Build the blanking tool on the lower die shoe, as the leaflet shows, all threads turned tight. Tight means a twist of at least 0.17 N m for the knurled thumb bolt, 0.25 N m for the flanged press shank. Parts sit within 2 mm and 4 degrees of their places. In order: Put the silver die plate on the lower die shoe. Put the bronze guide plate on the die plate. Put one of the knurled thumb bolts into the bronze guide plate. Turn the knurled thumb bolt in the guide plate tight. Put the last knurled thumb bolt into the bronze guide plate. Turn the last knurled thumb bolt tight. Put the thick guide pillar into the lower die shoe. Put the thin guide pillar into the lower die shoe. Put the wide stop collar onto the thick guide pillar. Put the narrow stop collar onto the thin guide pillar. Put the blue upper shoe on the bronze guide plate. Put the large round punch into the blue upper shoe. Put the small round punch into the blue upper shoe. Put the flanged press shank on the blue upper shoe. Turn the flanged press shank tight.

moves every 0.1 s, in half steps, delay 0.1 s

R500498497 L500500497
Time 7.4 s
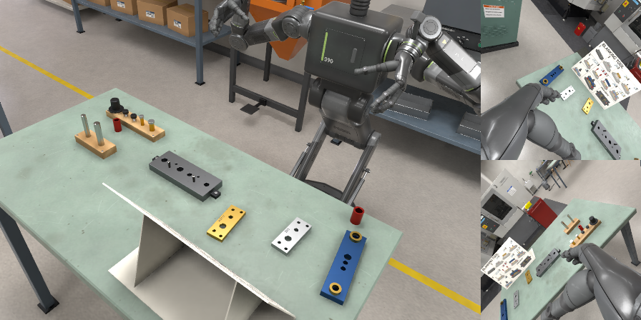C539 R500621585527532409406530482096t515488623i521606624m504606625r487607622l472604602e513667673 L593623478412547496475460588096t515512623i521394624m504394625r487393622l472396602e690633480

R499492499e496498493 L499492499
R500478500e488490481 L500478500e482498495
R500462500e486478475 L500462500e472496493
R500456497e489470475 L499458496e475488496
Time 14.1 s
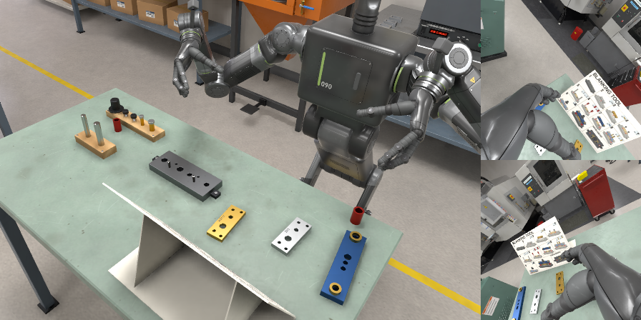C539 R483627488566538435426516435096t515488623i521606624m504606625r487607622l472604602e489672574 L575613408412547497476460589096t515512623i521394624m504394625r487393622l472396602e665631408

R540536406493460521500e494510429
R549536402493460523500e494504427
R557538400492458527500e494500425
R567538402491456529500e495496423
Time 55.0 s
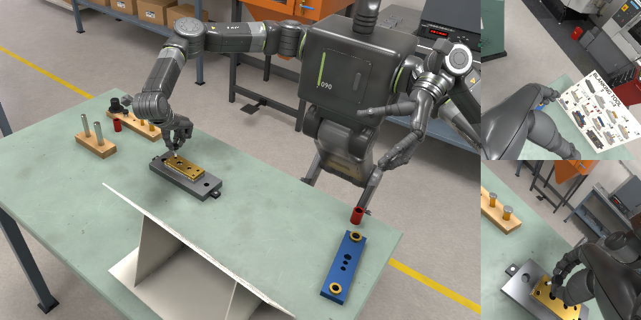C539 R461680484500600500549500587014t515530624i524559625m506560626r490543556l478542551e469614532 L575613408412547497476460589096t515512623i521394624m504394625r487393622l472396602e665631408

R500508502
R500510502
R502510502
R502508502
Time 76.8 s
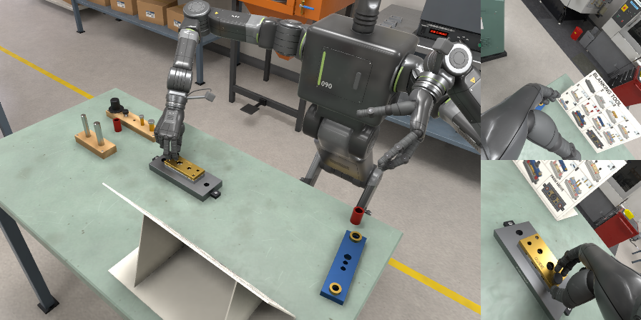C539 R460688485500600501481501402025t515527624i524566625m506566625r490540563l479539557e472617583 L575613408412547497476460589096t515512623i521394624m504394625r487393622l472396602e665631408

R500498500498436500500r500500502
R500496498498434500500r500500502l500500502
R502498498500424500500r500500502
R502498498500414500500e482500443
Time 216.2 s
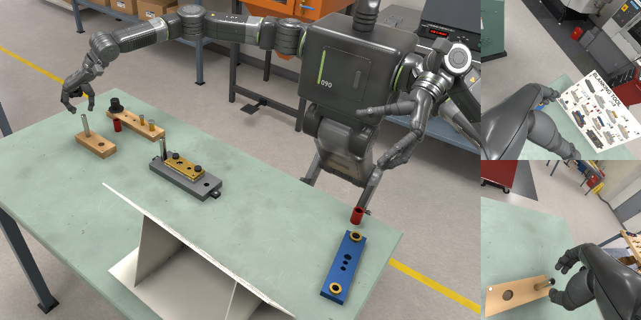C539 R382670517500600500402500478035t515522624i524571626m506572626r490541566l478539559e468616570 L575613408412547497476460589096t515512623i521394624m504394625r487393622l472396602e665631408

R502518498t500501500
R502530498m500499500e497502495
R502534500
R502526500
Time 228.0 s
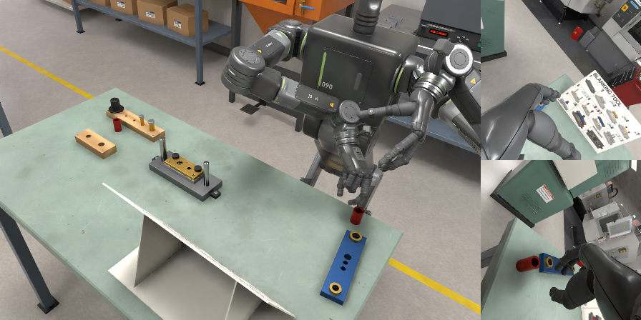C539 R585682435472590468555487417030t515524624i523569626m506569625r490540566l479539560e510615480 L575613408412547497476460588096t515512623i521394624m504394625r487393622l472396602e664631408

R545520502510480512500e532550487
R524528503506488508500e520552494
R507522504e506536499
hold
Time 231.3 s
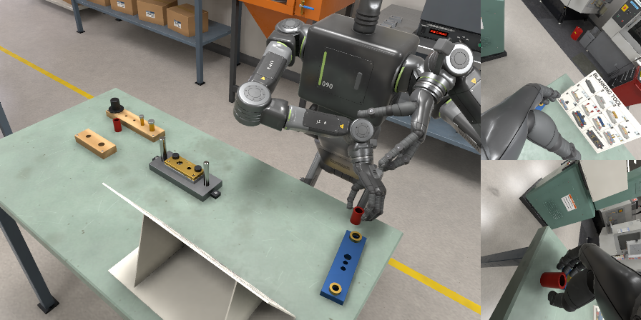C539 R595695435468590470568500426041t515518625i521574626m504573625r488574621l472577609e516638479 L575613408412547497476460589096t515512623i521394624m504394625r487393622l472396602e665631408

Rt500505500i500493500m500495500r500495500l500496500
Rt500505500i500493500m500495500r500495500l500495500
Rt500505500i500493500m500495500r500495500l500495500
Rt500505500i500492500m500495500r500495500l500495500
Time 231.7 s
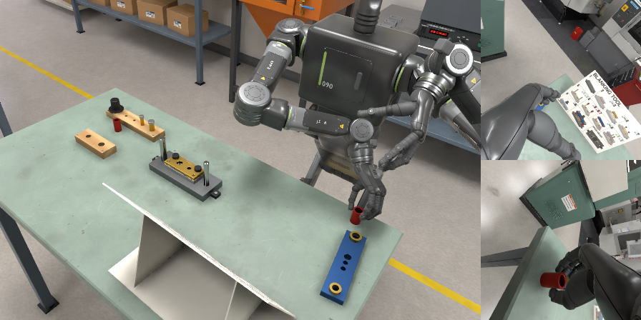C539 R595695435468590470568500426028t515523625i521565626m504567626r488567621l472571609e516638479 L575613408412547497476460588096t515512623i521394624m504394625r487393622l472396602e665631408

Rt500500499i500498499m500494500r500495500l500495500
Rt500503499i500496498m500499499r500495500l500494500
Rt501511498i500492498m500499499r500493500l501491500
Rt501517497i500490498m500499499
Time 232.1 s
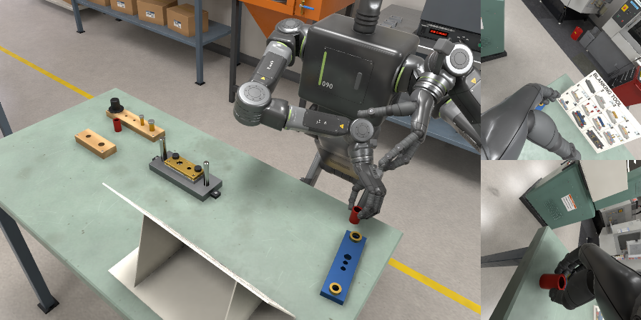C539 R595695435468590470568500426025t515522625i521562626m504562626r488561621l472565610e516638479 L575613408412547497476460588096t515512623i521394624m504394625r487393622l472396602e665631408

hold
R498480502m500497499e497508503
R498454502i499489497e492520508
R487426503500502498500e489528514
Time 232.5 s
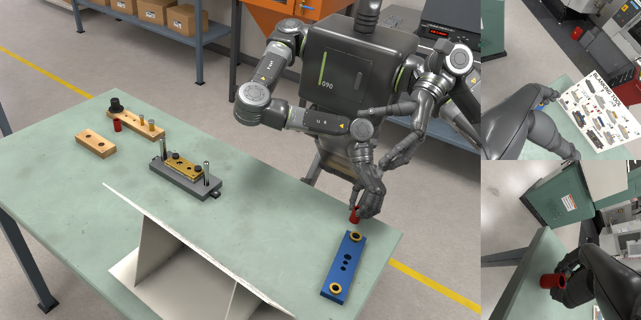C539 R595694435468590470568500426023t514526625i522563627m504564626r488556621l473558610e516639480 L575613408412547497476460588096t515512623i521394624m504394625r487393622l472396602e665631408

R472408508500504498500i499488496e481508512
R448412511500508500500t502514496m500496498
R427428514500512500500t503516496i499487496
R408450518502516498500t503518495m500496498
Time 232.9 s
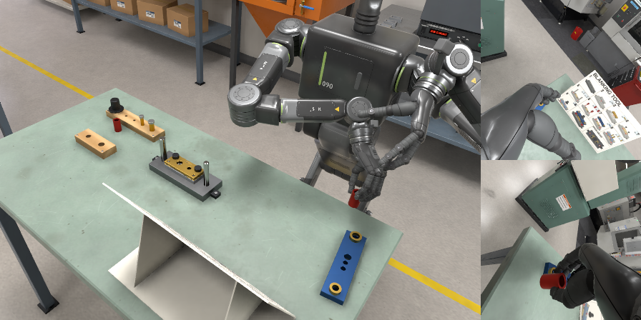C539 R591679436468590471566499425023t514525625i521562627m504563626r488556621l473558609e511640483 L575613408412547497476460589096t515512623i521394624m504394625r487393622l472396602e665631408

R399470522503516497500t503519495i499486496
R395484521502518498500i499486495
R393488521500518498500
R395490521500518498500e435506569
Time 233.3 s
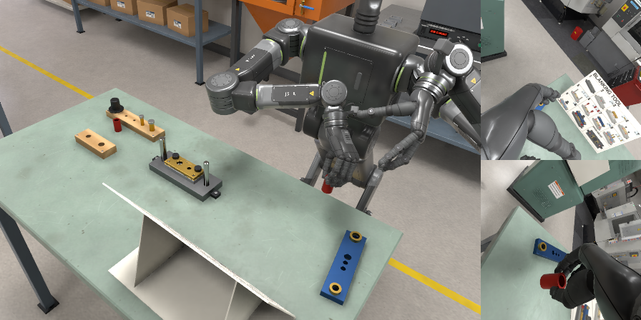C539 R568670440466591476556499417022t515526624i521563627m504563625r488556621l473558609e495637493 L575613408412547497476460589096t515512623i521394624m504394625r487393622l472396602e665631408

R395490521502518500500
R394492523502518500500
R392492523502518500500
R392492525500518500500
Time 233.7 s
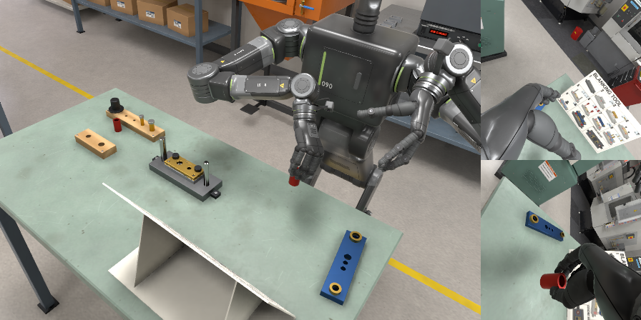C539 R546668444464592482545499411022t515526624i521563626m504563625r488556621l473558609e482638509 L575613408412547497476460588096t515512623i521394624m504394625r487393622l472396602e665631408

R395490528500518500500
R398490532502518500500
R399490537502518500500
R401492541500518500500e472480596
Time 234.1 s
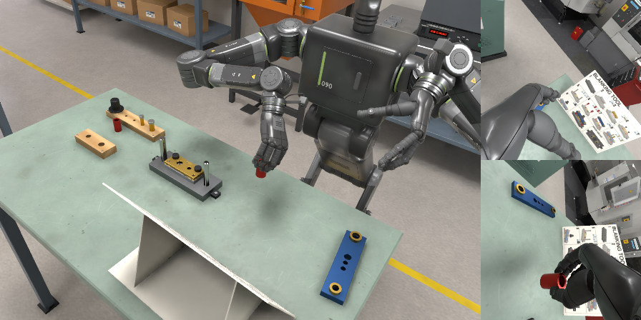C539 R523667450463592487533500405022t515526624i521563626m504563625r488556621l473558609e472636527 L575613408412547497476460588096t515512623i521394624m504394625r487393622l472396602e665631408

R402492545500518500500
R403490550502518502500
R404490552502518502500
R406490555500518502500
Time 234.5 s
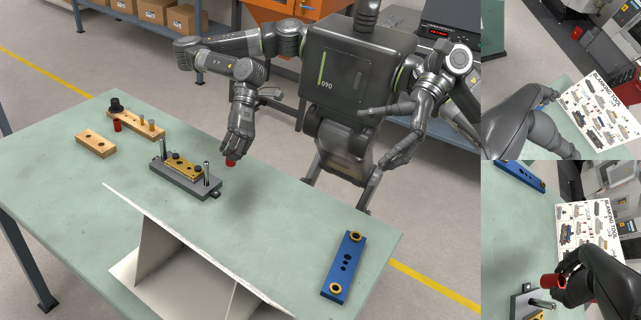C539 R505666458461592492521500402022t515526624i521563626m504563625r488556621l473558609e468632548 L575613408412547497476460589096t515512623i521394624m504394625r487393622l472396602e665631408

R406492553500518502500
R406492555500518502500
R408492553502518502500
R406490553502518502500
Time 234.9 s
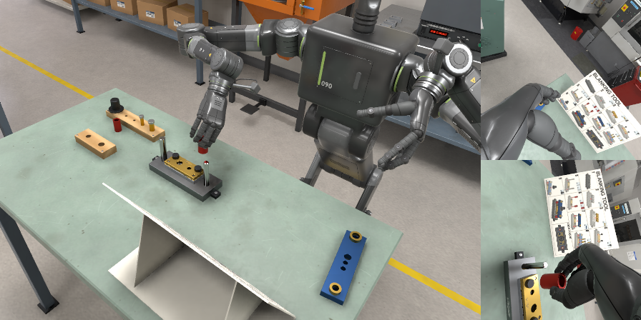C539 R482664471459591497507500400022t515526624i521563626m504563625r488556621l473558609e468628568 L575613408412547497476460589096t515512623i521394624m504394625r487393622l472396602e665631408

R406490553500518502500
R406492553500518502500
R408494553499516504500
R429504541499512504500
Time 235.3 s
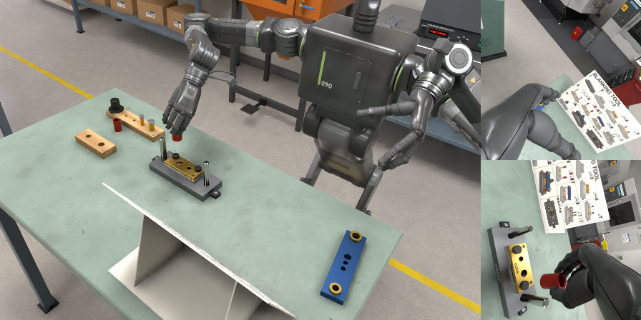C539 R462662483458591503494501400022t515526624i521563626m504563625r488556621l473558609e472625582 L575613408412547497476460589096t515512623i521394624m504394625r487393622l472396602e665631408

R458520523500508502500
R483522511
hold
hold
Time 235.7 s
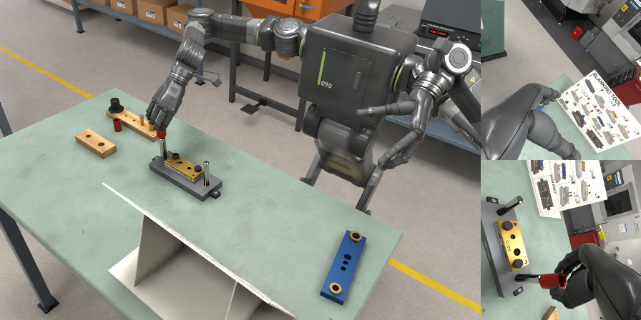C539 R451665489457590505487500401022t515526624i521563626m504563625r488556621l473558609e475623588 L575613408412547497476460589096t515512623i521394624m504394625r487393622l472396602e665631408

R502498498
hold
hold
R500498498
R501498496
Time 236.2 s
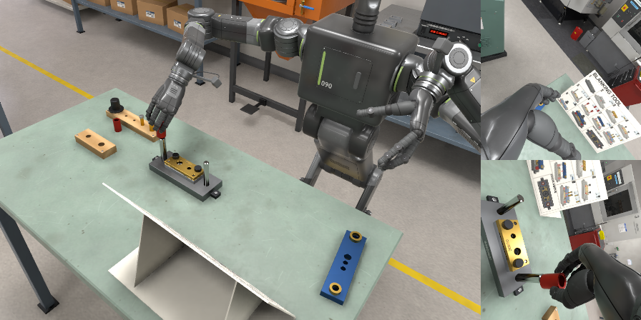C539 R451666489457590505488500401022t515526624i521563626m504563625r488556621l473558609e475623588 L575613408412547497476460589096t515512623i521394624m504394625r487393622l472396602e665631408

hold
hold
R502498500
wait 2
R500500500497500495500t501518495i499485495m501497499
R500500498494500490500
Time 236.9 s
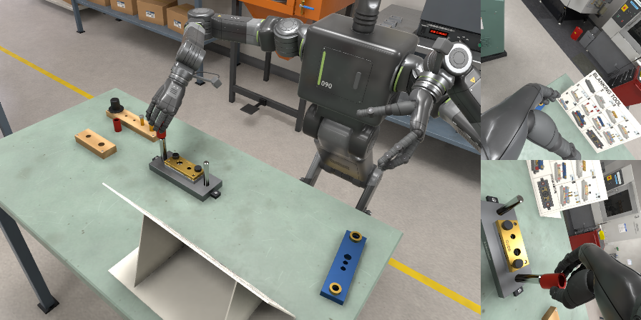C539 R451665489457590505488500401022t515526624i521563626m504563625r488556621l473558609e475624588 L575613408412547497476460589096t515512623i521394624m504394625r487393622l472396602e665631408

R498500500495500493500
R500502500497500495500
R500506500
R500508500
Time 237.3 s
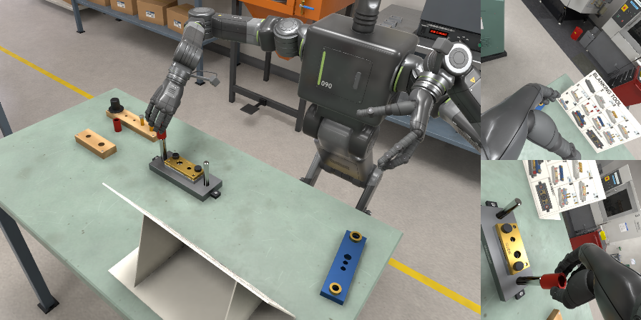C539 R451666488462592502488497401022t514526624i520563626m505563625r488556621l473558609e475623589 L575613408412547497476460589096t515512623i521394624m504394625r487393622l472396602e665631408

R500510500
R502510500
R502506500
hold
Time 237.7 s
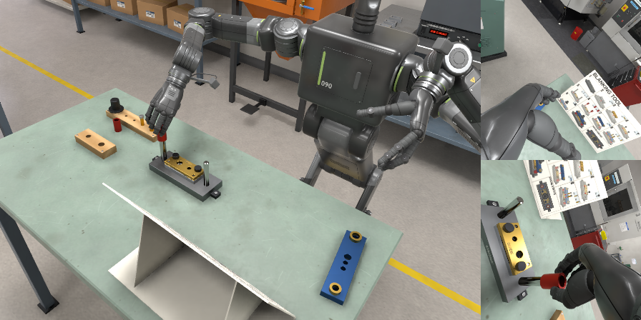C539 R451669489462593502487497401022t514526624i520563626m505563625r488556621l473558609e475624589 L575613408412547497476460589096t515512623i521394624m504394625r487393622l472396602e665631408

hold
R500514498
R500532498
R500548500t503518495m500496499
